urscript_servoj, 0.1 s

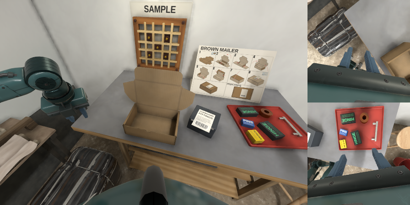R joints 107 91 -82 85 92 -99 -13, 388 -582 1122, 27 4 -96, 14 -99 0, 70. L joints 83 65 -78 125 76 -96 85, 411 281 1012, 22 13 -97, 46 -89 -1, 34. Torso joints 417. Base. Head 0 42. Camera 113 0 1351, 74 0 -67, 0 -100 0
servoj([1.8649, 1.5920, -1.4363, 1.4893, 1.5971, -1.7272, -0.2314]) # right
rq_move(92) # right
servoj([1.4569, 1.1390, -1.3649, 2.1848, 1.3307, -1.6744, 1.4904]) # left
rq_move(175) # left
set_torso([0.417])
set_base([0.000, 0.000, 0.0000])
set_head([-0.0006, 0.7347])

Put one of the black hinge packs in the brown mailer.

servoj([1.8154, 1.5617, -1.4678, 1.4742, 1.5928, -1.6903, -0.2284]) # right
servoj([1.4566, 1.1359, -1.3656, 2.1809, 1.3303, -1.6746, 1.4893]) # left
set_base([0.000, 0.000, -0.0002])
